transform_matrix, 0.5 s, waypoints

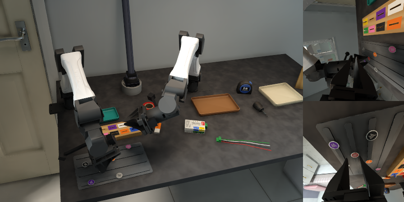R 482 -219 29, 2 35 -94, -100 -6 -4, 33. L 388 -107 143, -11 -92 -38, 29 34 -89, 13. Camera 1180 -256 853, -76 23 -61, 27 96 3
right matrix: 0.068 -0.998 0.016 0.482 -0.934 -0.058 0.352 -0.219 -0.350 -0.039 -0.936 0.029; gripper: 0.033
left matrix: -0.950 0.294 -0.106 0.388 0.207 0.339 -0.918 -0.107 -0.234 -0.894 -0.383 0.143; gripper: 0.013

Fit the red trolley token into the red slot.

right matrix: 0.060 -0.998 -0.011 0.480 -0.928 -0.060 0.368 -0.216 -0.368 -0.011 -0.930 0.017; gripper: 0.029
